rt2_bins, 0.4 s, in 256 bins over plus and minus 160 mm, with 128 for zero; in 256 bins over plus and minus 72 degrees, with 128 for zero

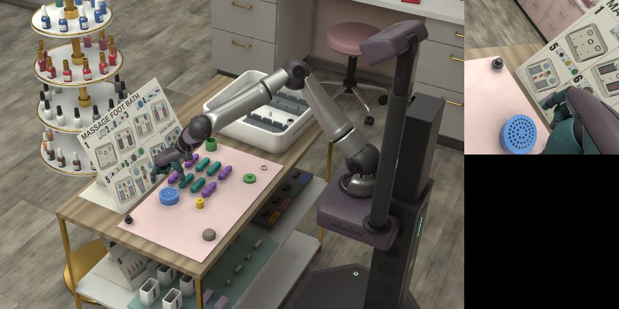R 605 324 80, 0 -1 -100, 90 44 -1, 56, tips 15 -2 125, 15 95 126, 6 43 74, -10 40 66, -21 39 60. Base. Camera -449 1700 1474, 41 -69 -60, -86 -51 0

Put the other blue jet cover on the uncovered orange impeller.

0 128 130 124 128 128 130 107 128 128 128 128 128 128 128 128 128 128 128 128 128 128 128 128 128 128
